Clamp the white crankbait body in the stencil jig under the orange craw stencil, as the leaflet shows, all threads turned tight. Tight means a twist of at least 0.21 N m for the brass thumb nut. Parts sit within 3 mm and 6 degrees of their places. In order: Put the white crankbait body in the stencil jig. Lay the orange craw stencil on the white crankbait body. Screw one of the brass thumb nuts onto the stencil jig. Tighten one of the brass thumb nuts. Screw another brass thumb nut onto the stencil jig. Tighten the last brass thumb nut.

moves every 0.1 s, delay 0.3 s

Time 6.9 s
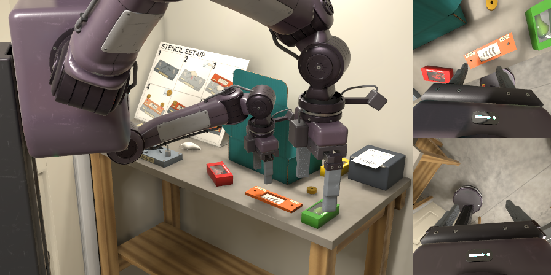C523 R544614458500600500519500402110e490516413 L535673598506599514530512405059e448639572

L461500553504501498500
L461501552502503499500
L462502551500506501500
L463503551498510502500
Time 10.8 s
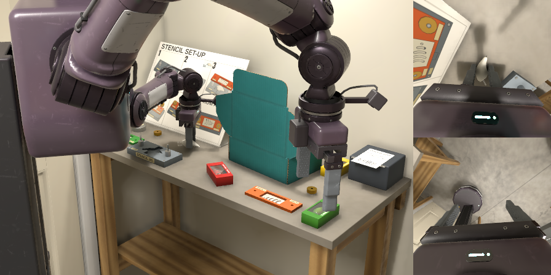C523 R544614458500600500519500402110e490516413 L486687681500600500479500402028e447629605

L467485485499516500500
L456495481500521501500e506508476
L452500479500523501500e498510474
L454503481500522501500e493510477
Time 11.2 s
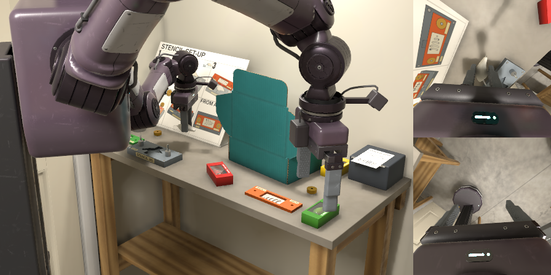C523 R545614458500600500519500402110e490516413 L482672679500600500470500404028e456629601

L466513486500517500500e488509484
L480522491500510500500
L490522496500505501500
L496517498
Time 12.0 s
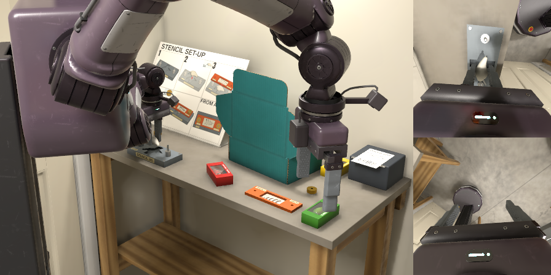C523 R545614458500600500519500402110e490516413 L458681668499600500433500425028e451636587

L501501498500498499500
L502504498500497499500
L502508497500497500500
L501510497500497500500
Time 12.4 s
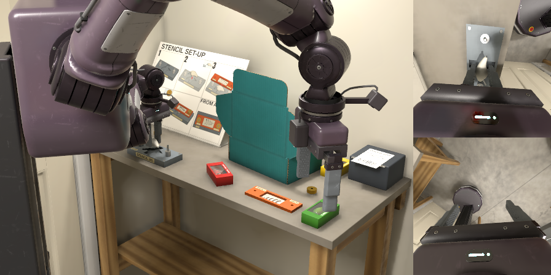C523 R545614458500600500519500402110e490516413 L457681668499600500434500425028e450636587

L500508498
L500505499
L499502500
hold
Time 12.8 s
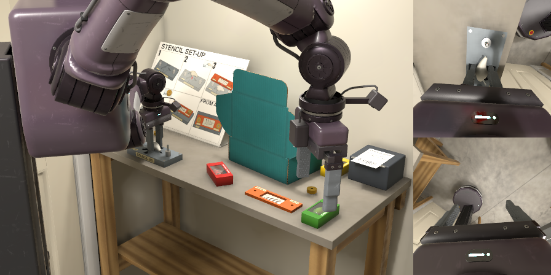C523 R545614458500600500519500402110e490516413 L459685667500600500437500422028e448637586

hold
hold
L499500500500497500500
L498498501500494500500
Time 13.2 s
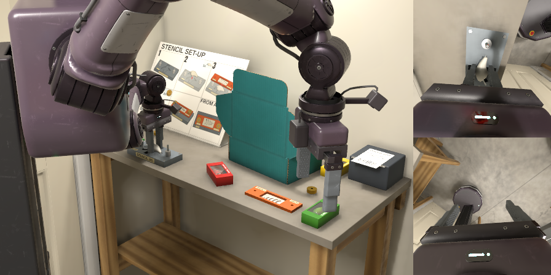C523 R545614458500600500519500402110e490516413 L459686667500600500437500422028e446637586

L498498501500492500500
L498498502500491500500
L498499501500493500500
L498500500500496500500
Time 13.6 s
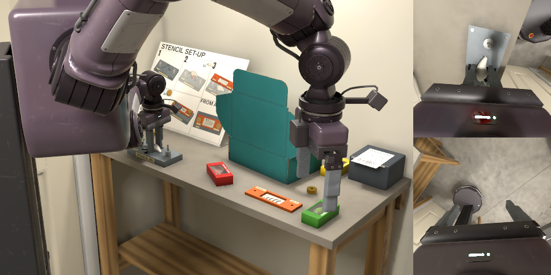C523 R545614458500600500519500402110e490516413 L459686668500600500442500418028e446637586

L499502499
L500503499
hold
hold
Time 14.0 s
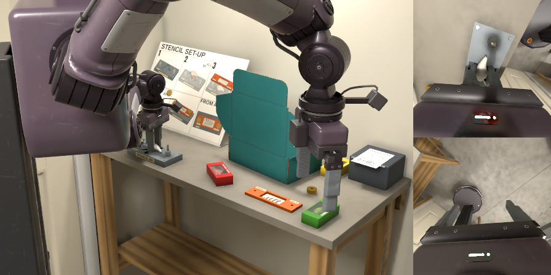C523 R545614458500600500519500402110e490516413 L458686668500600500450500414028e446637586

L499500500500500499514
hold
L499500500500500500500
hold
L499499499
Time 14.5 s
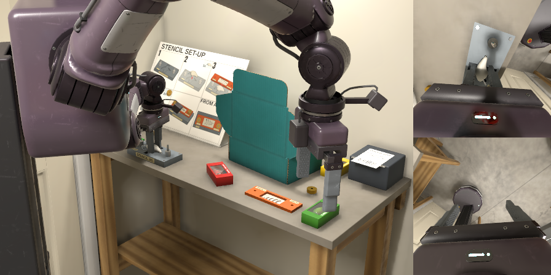C523 R544614458500600500519500402110e490516413 L458687668500600500450500414028e445637586

L499494499
L499489500
L499491500e502500498
Le494502495
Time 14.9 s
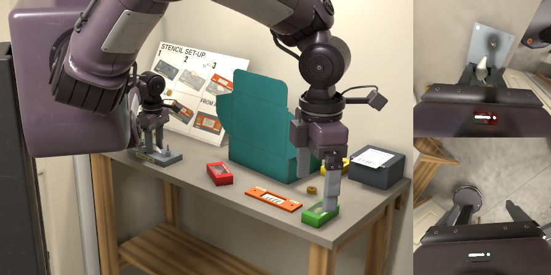C523 R545614458500600500519500402110e490516413 L458687668500600500450500414042e445637586

L499499499e491503494
Le491503494
Le491502494
Le490502495
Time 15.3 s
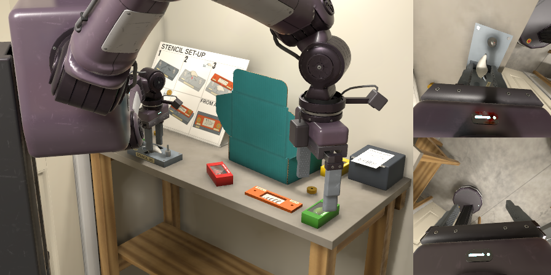C523 R545614458500600500519500402110e490516413 L458684668500600500450500414042e446637584

hold
L499499500500500500520e492501498
L503496497502500501500e489502495
L509492491504501503500
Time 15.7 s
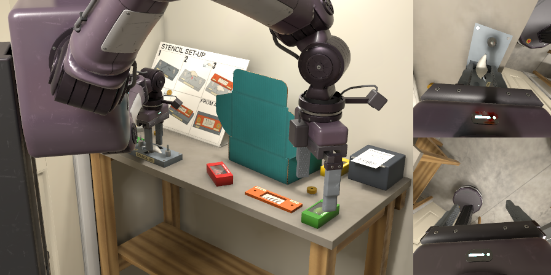C523 R544614458500600500519500402110e490516413 L458684668500600500450500414042e442638582

L519486483507502505500
L530481474510503507500
L538481467512503507500
L543483463512503506500
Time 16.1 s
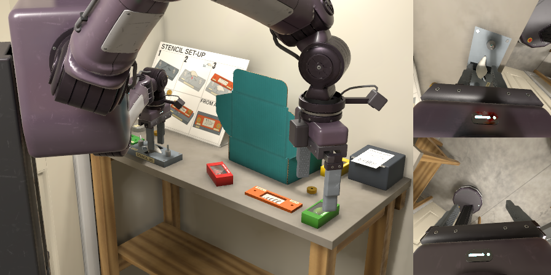C523 R545614458500600500519500402110e490516413 L460682667498600502449501414048e439639579

L545487461510503504500
L545491460508503502500
L545494460507502501500
L546496459506501500500
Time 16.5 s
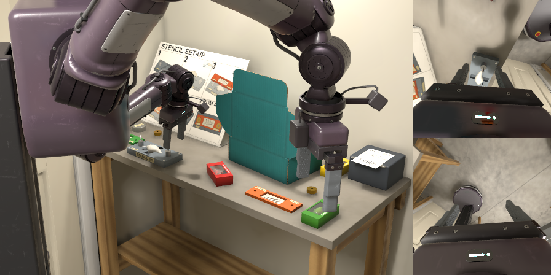C523 R545614458500600500519500402110e490516413 L477674653488597520445510417062e424639577

L547498458504501499500
L547501459501502498500
L548504458498502498500
L548505457496502497500
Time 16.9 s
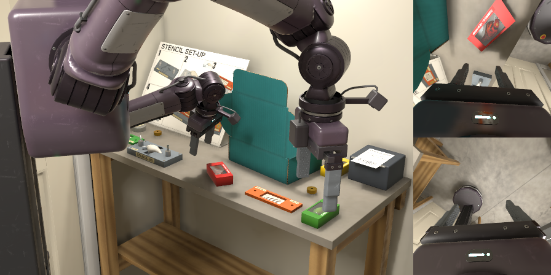C523 R545614458500600500519500402110e490516413 L498671635486594532442518421062e422637587

L548509457493503495500
L547513457488504495500
L544515458484505495500
L540517461482506495500
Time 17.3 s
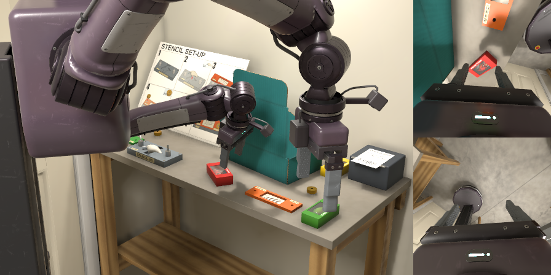C523 R545614458500600500519500402110e490516413 L519673616489594531440519422062e436637590

L529515470485506496500
L517511482489504497500
L507506492494502498500
L502502498498501499500
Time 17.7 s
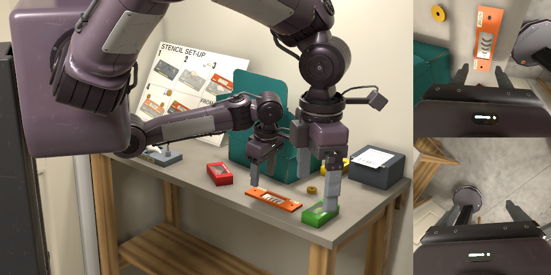C523 R545614458500600500519500402110e490516413 L539680598498599510435506424062e452637578

hold
hold
hold
hold
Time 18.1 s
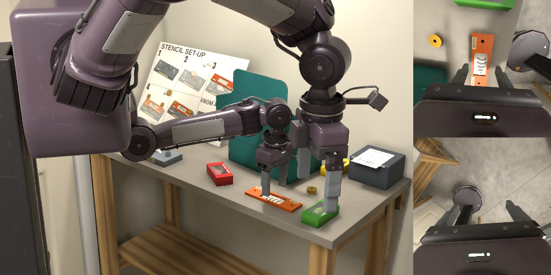C523 R545614458500600500519500402110e490516413 L544684593500600500432500426062e456637572

hold
L498500503
hold
hold
hold
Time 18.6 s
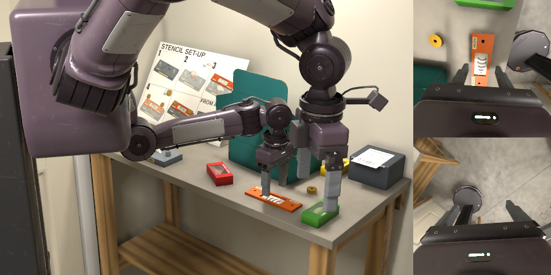C523 R545614458500600500519500402110e490516413 L544684593500600500432500426062e456637572

L499508502
L499516503
L498517503
L498513501500500500478
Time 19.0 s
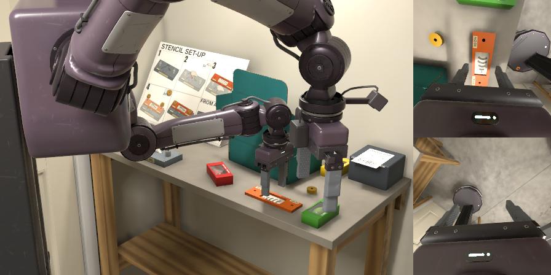C523 R545614458500600500519500402110e490516413 L544684593500600500432500426062e456637573

L499507500
hold
hold
hold
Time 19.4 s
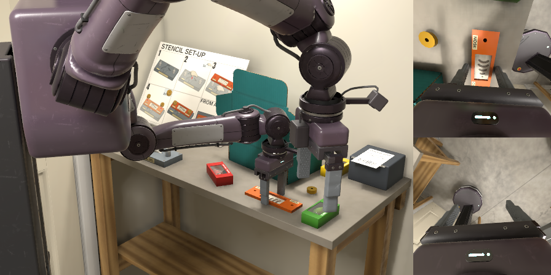C523 R545614458500600500519500402110e490516413 L544691594500600500432500426062e456637574

hold
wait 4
Le507497503
hold
L499497501e508497502
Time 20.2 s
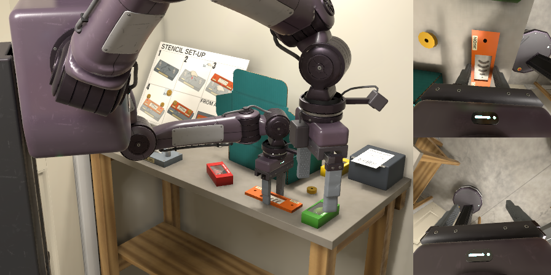C523 R545614458500600500519500402110e490516413 L544691594500600500432500426049e456637574

L499491500e508498499
L499485501
L498482501500499500500
L496483503500496498500
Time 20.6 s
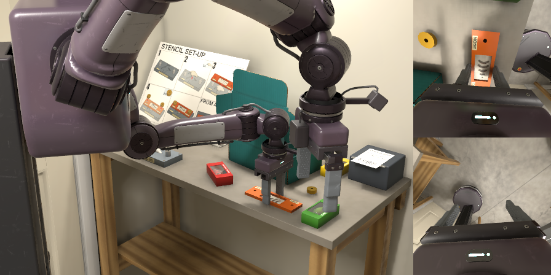C523 R545614458500600500519500402110e490516413 L544691594500600500432500426049e457636574

L492486507500488493500
L486488513502479489500
L479486521504470486500
L473483527505463485500
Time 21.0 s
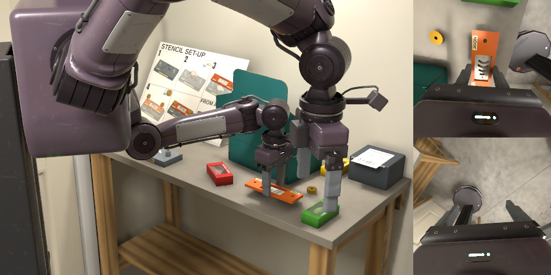C523 R545614458500600500519500402110e490516413 L544684595502600500434501425049e458636572

L469481531506458486500
L466481535505457490500
L462482537503457494500
L458485539500457497500
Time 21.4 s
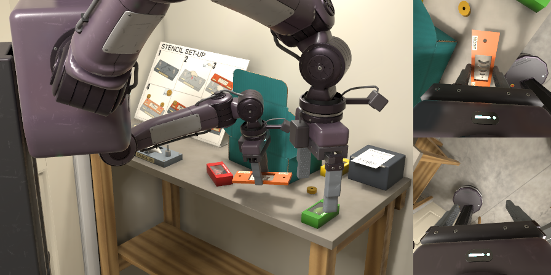C523 R545614458500600500519500402110e490516413 L535678603519598510474515405049e440640572

L455488539496457499500
L453492539492458500500
L452496538491458500500
L453499538491458500500
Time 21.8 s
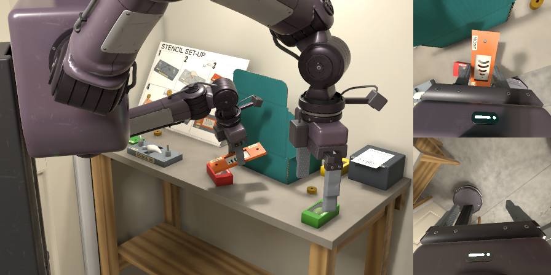C523 R545614458500600500519500402110e490516413 L519670619516595528541520411049e424638582

L453502538491458499500
L453506537492458498500
L454508536493457498500
L455508536493457497500
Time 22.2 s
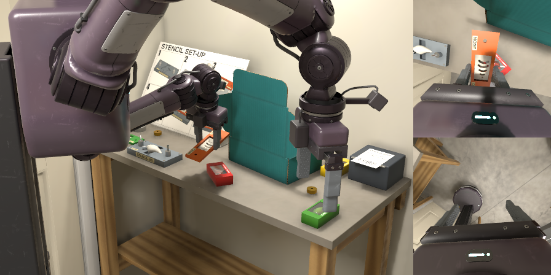C523 R545614458500600500519500402110e490516413 L498668636501598521587510452049e423639578

L455509536494457496500
L457510535495458496500
L461510531496462497500
L468508525498469497500
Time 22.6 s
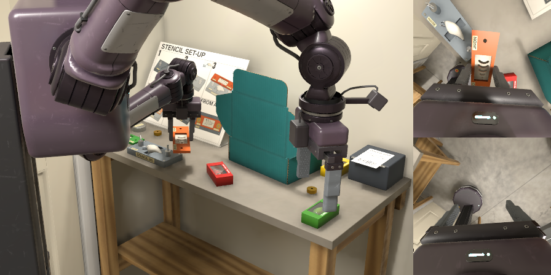C523 R545614458500600500519500402110e490516413 L478670652496600508599503515049e427639578

L478506517499479498500
L488504509499488499500
L495502503500495500500
L498500500
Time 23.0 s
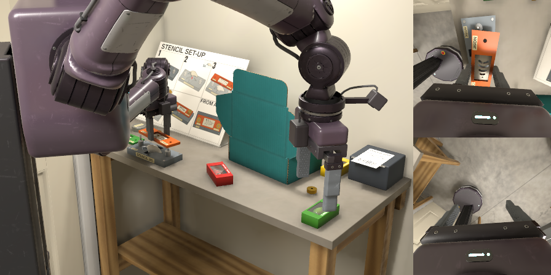C523 R544614458500600500519500402110e490516413 L461674666499600501575500567049e431638584

L499499499500500500500
hold
hold
hold
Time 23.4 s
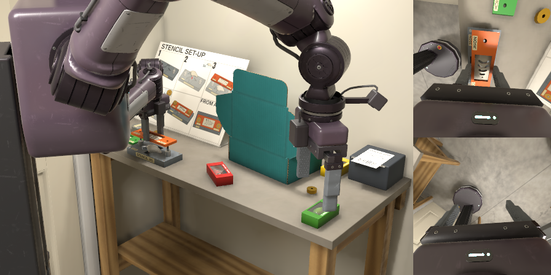C523 R545614458500600500519500402110e490516413 L458676668500600500567500575049e431638585

hold
hold
L500499497
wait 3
L499500500
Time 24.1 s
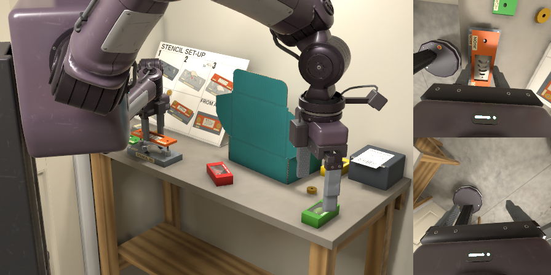C523 R545614458500600500519500402110e490516413 L458676668500600500567500575049e431638585

L498502500
L498504500
L499505499
L499505499
L499504500
